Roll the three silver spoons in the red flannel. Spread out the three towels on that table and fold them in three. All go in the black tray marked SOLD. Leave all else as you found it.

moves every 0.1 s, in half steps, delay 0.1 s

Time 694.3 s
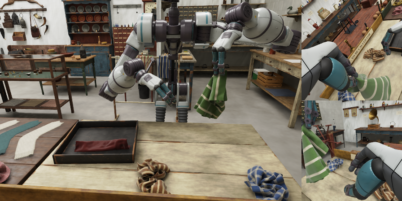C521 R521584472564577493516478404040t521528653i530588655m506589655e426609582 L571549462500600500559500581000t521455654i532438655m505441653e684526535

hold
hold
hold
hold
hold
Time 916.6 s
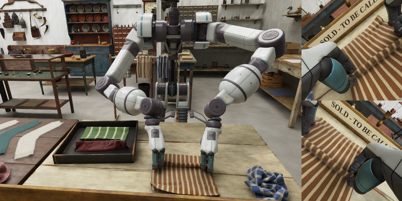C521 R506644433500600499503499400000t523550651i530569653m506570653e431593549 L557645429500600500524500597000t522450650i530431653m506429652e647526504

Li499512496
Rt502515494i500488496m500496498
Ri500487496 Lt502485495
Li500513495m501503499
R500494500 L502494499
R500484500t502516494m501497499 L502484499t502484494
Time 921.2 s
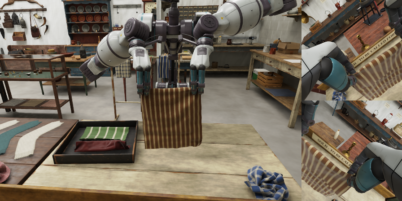C521 R492561442500600500506500400000t522550652i530569654m506565653e415561536 L544561439500600500521500598000t522449652i529431654m506434653e652477513

hold
hold
hold
hold
hold
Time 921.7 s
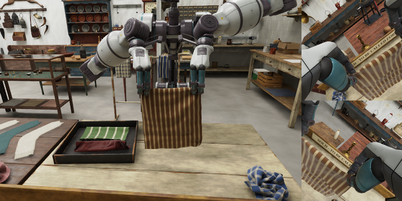C521 R492561442500600500506500400000t522550652i530569654m506565653e415561536 L544561439500600500521500598000t522449652i529431654m506434653e652477513

hold
R481500511 L481500511
R460500524498498501500 L459498522500498500500
R443500530 L442498531e462490481
R434500534497500499500 L433498537e455486480
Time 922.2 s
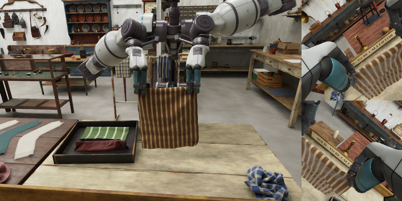C521 R487561445499600499507499400000t522550652i530569654m506565653e412562540 L539561442500600500520500598000t522449652i529431654m506434653e649477511

R430500539497498499500 L428500539e449486478
R426500540497498499500 L426500540500498500500e444488476
R423502542 L423500542e437488475
R419500544498498501500 L420500546e431486476
R416500547496498500500e435480585 L416500547e427488478
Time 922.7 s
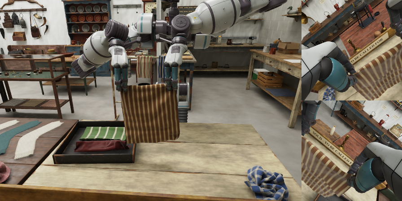C521 R468561456500600496508496400000t522550652i530569654m506565653e397561556 L519561453500600500519500598000t522449652i529431654m506434653e635474505

R415500550e435474591 L415500550500498500500e425490479
R417498549497500499500 L416498552e422488482
R420502550497498499500 L421502552e421488485
R424502550496498500500 L424500550500498500500
R429500550 L427500551
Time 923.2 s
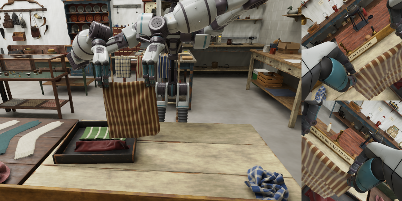C521 R445561469500600492510492401000t522550652i530569654m506565653e380554582 L497561467500600500518500598000t522449652i529431654m506434653e614470500

R431500554498498501500 L430500556e429494492
R430500558497498499500 L432500557e425490496
R438500555497498499500 L440500556500498500500e430492498
R447500550497498499500 L448500552e437498499
R451502546 L452500548e443498501
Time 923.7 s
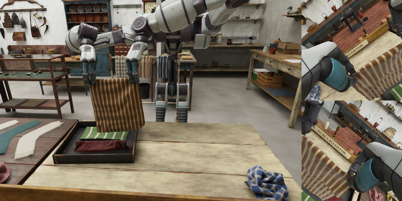C521 R428562484499599489512489401000t522550652i530569654m506565653e369536610 L479561483501600500516500599000t522449652i529431654m506434653e594469498

R455500544497500499500 L455502544e446494504
R458502542497500499500e501348575 L457506545501498502500e446498504
R458498542497498499500e511368568 L457500545
R455502549497498499500e519388566 L457502548
R449504556497498499500e526394567 L451502555
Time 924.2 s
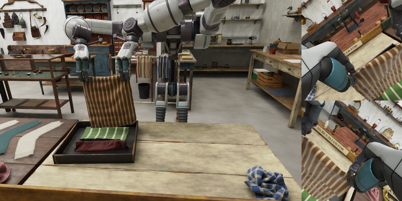C521 R417562494499599487512487402000t522550652i530569654m506565653e367500632 L468562494500600500515500599000t522449652i529431654m506434653e579468499

R455500553497500499500e528406562 L457500554500498500500
R469504546497500499500 L469506546e459512502
R484508532497500499500 L484508532e479528493
R494506521 L496506520e492534488
R501510515500500500500 L500510513e497534488
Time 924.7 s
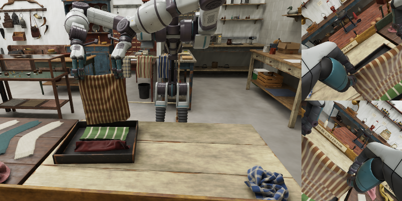C521 R407563508500599483513484402000t522550652i530569654m506565653e374479646 L458563507500600500514500599000t522449652i529431654m506434653e567470500

R503514514498500501500 L500514513e497534488
R500516513 L500516513e496532491
R498518514 L499520516e497538488
R499516512497500499500 L499514512e496536491
R503518510 L500518509e497540490
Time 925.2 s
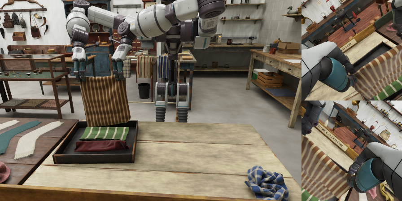C521 R407567512500598482513482402000t522550652i530569654m506565653e375476649 L458567511500600500515500599000t522449652i529431654m506434653e566479497

R501514506498500501500 L501514506e498536492
R500512504 L501514506e498534492
R500510504 Le499526494
L500502500
L500500500
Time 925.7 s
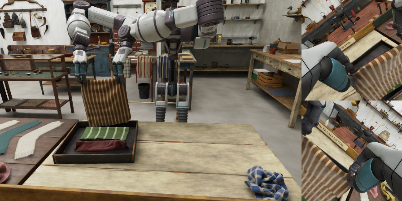C521 R408570513500598481513481403000t522550652i530569654m506565653e375477650 L459570512500600500515500599000t522449652i529431654m506434653e566489495

L501502502
hold
hold
hold
hold
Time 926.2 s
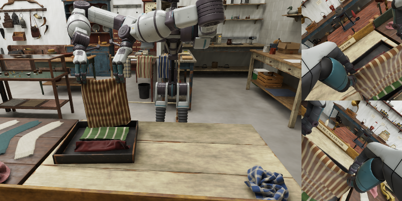C521 R408570513500598481513481403000t522550652i530569654m506565653e375477650 L459570513500600500515500599000t522449652i529431654m506434653e566489495

L502500499
hold
hold
hold
hold
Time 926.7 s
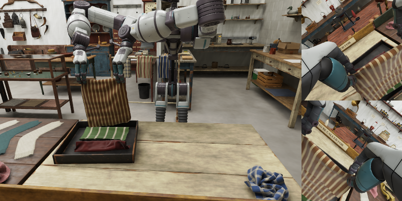C521 R408570513500598481513481403000t522550652i530569654m506565653e375477650 L459570512500600500515500599000t522449652i529431654m506434653e566489495

hold
hold
hold
hold
hold
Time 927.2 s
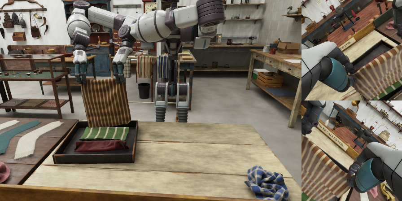C521 R408570513500598481513481403000t522550652i530569654m506565653e375477650 L459570512500600500515500599000t522449652i529431654m506434653e566489495

hold
hold
hold
hold
hold
hold
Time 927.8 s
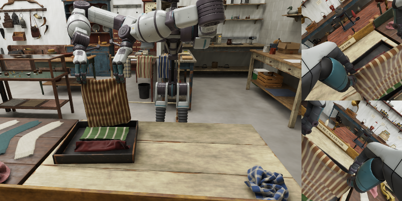C521 R408570513500598481513481403000t522550652i530569654m506565653e375477650 L459570512500600500515500599000t522449652i529431654m506434653e566489495

hold
hold
hold
L500502500
R498502501 L498506501e496516497
R497506504502500499500 L497512504e497530495
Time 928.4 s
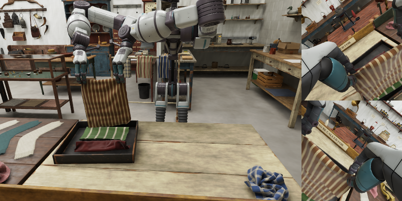C521 R408570513500598481513481403000t522550652i530569654m506565653e375477650 L459570512500600500515500599000t522449652i529431654m506434653e566489495

R497512504504500500500 L497516504e497536495
R496512502504500500500 L497516504e497538495
R498514501506500499500 L499518503e497540495
R498512501506500499500 L498518501e497540495
R499510498 L499514498e501536497
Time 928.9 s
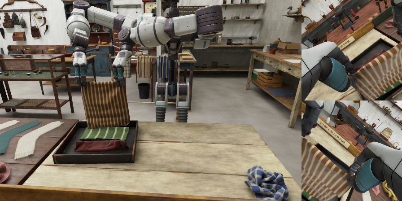C521 R407573514500599485513485402000t522550652i530569654m506565653e375477648 L458575513500600500515500599000t522449652i529431654m506434653e566498493

R500514496503500501500 L500516496e501538497
R500514491503500501500 L500514491e502524499
R501518488504500500500 L499518489
R499514485 L499514485
R499518485503500501500 L502518486
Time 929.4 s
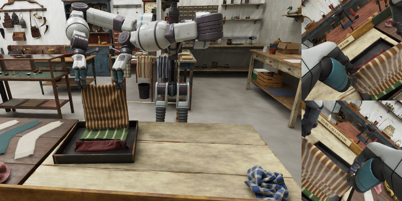C521 R407577512500599488513489401000t522550652i530569654m506565653e373481645 L458579511500600500515500599000t522449652i529431654m506434653e567506492

R501518484503500501500 L502518486
R501518484 L500518482
R499520480502500499500 L499520480
R500520478502500499500 L500522478
R501522475503500501500 L501522475
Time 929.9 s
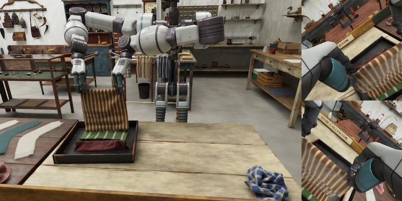C521 R407582507500600491513491401000t522550652i530569654m506565653e370488640 L458584507500600500515500599000t522449652i529431654m506434653e568509492

R500522473 L500522473
R499524471 L500522473e504506498
R499524471502500499500 L500524473
R499524471503500501500 L499524471
R501524470 L499524471
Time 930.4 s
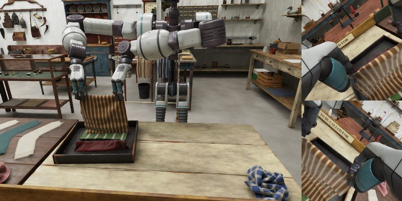C521 R407589500500600493513493401000t522550652i530569654m506565653e367500633 L458590499500600500515500599000t522449652i529431654m506434653e570512491

R499524471 L501524470
R500524473502500499500 L502524472
R501522475 L501524475
R502522477 L502524477e501506502
R500522478501500502500 L500522478
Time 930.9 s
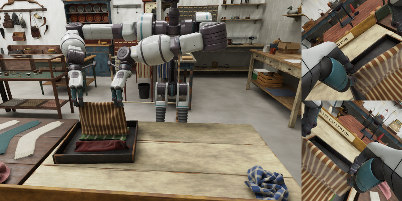C521 R407595492500600494513494401000t522550652i530569654m506565653e366513627 L458597492500600500515500599000t522449652i529431654m506434653e572516491

R499522480503500501500 L499518480
R501522484 L502522486
R500518487501500502500 L500518487
R500516491503500501500 L499518489
R501518493 L501518493
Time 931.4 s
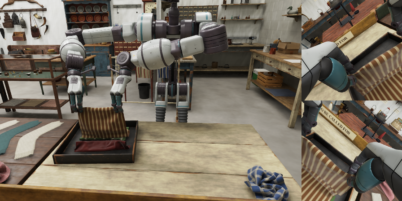C521 R407601488499600496513496401000t522550652i530569654m506565653e366523622 L458602487500600500515500599000t522449652i529431654m506434653e572518491

R498516492503500501500 L500516496
R499516494504500500500 L500514496
R502512495 L500514496
R500510496503500501500 L500510496
R499506498 L499504498
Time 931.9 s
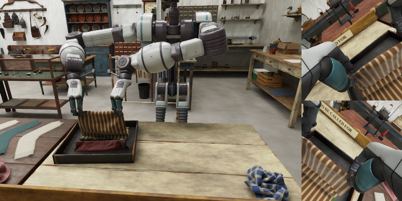C521 R407605486500600499513499401000t522550652i530569654m506565653e367528619 L458607486500600500515500599000t522449652i529431654m506434653e572522491

hold
hold
hold
hold
hold
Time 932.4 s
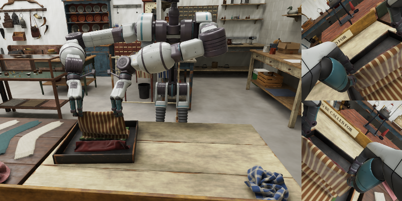C521 R406605486499600500513500401000t522550652i530569654m506565653e367529618 L458607486500600500515500599000t522449652i529431654m506434653e572522491

L500500500499500498500
hold
L500500500
hold
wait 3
R500488504 L499488503e499488498
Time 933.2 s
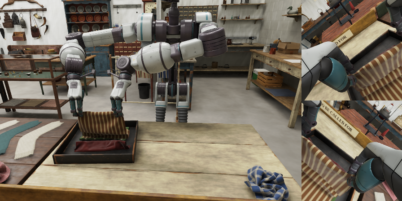C521 R406605486499600500513500401000t522550652i530569654m506565653e367529618 L458607486500600500515500599000t522449652i529431654m506434653e572522492

R498474510497500499500 L497474508e499480498
R497462512 L497464512e499478498
R496458515497500499500 L499460516e500478500
R499458516496500500500 L497458517e500476500
R497454517496500500500 L496454515e498472501
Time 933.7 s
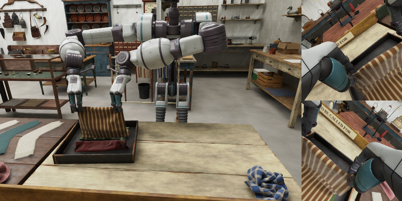C521 R406598489500600498513498401000t522550652i530569654m506565653e366523622 L457600488500600500515500599000t522449652i529431654m506434653e572518491

R496458520497500499500 L498458519e497476499
R496458520497500499500 L497458521e497478499
R499460525496500500500 L499458525e496478500
R499458530496500500500 L499456530e495476503
R500458538496500500500 L498458537e493476503
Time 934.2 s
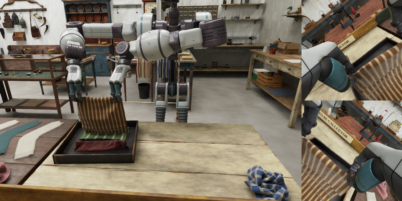C521 R405587494500600494513494401000t522550652i530569654m506565653e366509629 L457588493500600499515501599000t522449652i529431654m506434653e571511491

R500456542495500498500 L500458540e490476503
R499460545495500498500 L499462545e490480503
R500466542496500500500 L500466542e488482503
R500470538496500500500 L499470538e488482503
R500482536 L499480534e487490502
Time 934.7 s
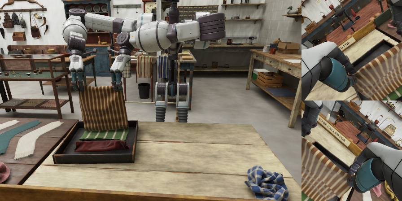C521 R406576505499599489513489401000t522550652i530569654m506565653e370488640 L457577504500600499515501599000t522449652i529431654m506434653e569505492

R499488530 L499488530e489494501
R499492525497500499500 L501492524
R500492522 L500494522e492508502
R501494524 L501496524e494522501
R502496521 L500498522e493528499
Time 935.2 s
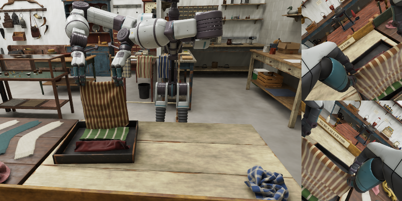C521 R406572513500599486513487402000t522550652i530569654m506565653e374478647 L457574512500600499515501599000t522449652i529431654m506434653e566504493

R500498518 L500498518e493526499
R498500514500498500500 L498498514
R499496512 L499496512
hold
hold
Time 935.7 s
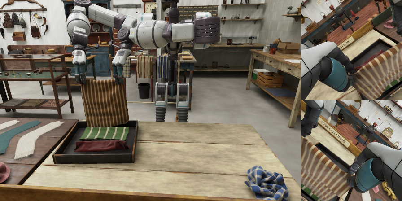C521 R406571517500599486514486402000t522550652i530569654m506565653e377473651 L457573516500600499515501599000t522449652i529431654m506434653e564509493

hold
hold
hold
hold
hold
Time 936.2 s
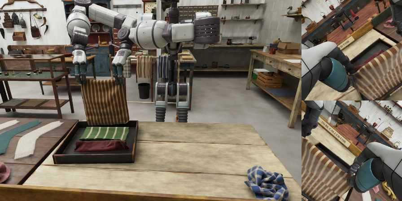C521 R406571518500599486514486402000t522550652i530569654m506565653e377473651 L457573517500600499515500599000t522449652i529431654m506434653e564509493

hold
hold
hold
hold
hold
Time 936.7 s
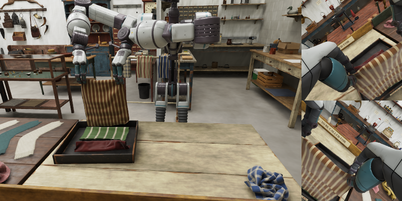C521 R406571518500599486514486402000t522550652i530569654m506565653e377473651 L457573517500600499515500599000t522449652i529431654m506434653e564509493

hold
hold
hold
hold
hold
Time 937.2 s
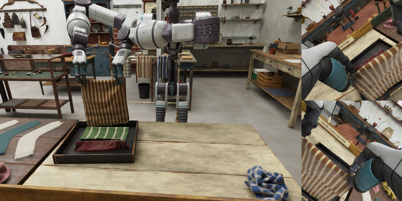C521 R406571518500599486514486402000t522550652i530569654m506565653e377473651 L457573517500600499515500599000t522449652i529431654m506434653e564509493

hold
hold
hold
R502508499 L501506497
R503514496 L501512497
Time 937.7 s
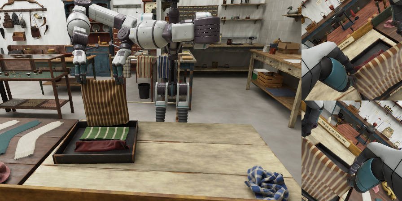C521 R406571518500599486514486402000t522550652i530569654m506565653e377473651 L457573517500600499515501599000t522449652i529431654m506434653e564509493

R501518493502502499500 L502516495
R500518491503500501500 L503516492
R502516490503500501500 L502516490
R503514488 L501516488
R500512487 L500514487
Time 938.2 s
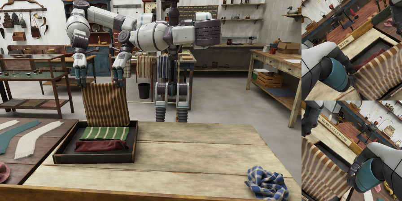C521 R406576516500599488513488402000t522550652i530569654m506565653e375477648 L458577515500600500515500599000t522449652i529431654m506434653e565511492

R501514484502500499500 L500512482
R499514480 L499512480
R498514479503500501500 L499516480
R500516478 L501516479
R500518478 L500516478e511504499
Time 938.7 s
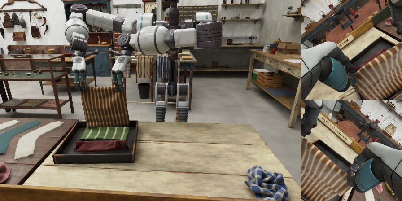C521 R406580511500599490513490401000t522550652i530569654m506565653e372484643 L457581510501600500515500599000t522449652i529431654m506434653e567513492

R499520476 L501520475e511504499
R500520473503500501500 L500522473e510508497
R501524470 L501526470e510512497
R499522467503500501500 L500522469
R499522467 L499522467
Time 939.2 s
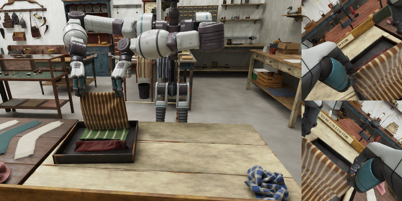C521 R406586503500600492513492401000t522550652i530569654m506565653e368495637 L458587503501600500515500599000t522449652i529431654m506434653e569516492

R500526469502500499500 L500526469
R502526468502500499500 L500526469
R500526469503500501500 L500524469
R500526469503500501500 L500526469e508508498
R500524469503500501500 L502524468
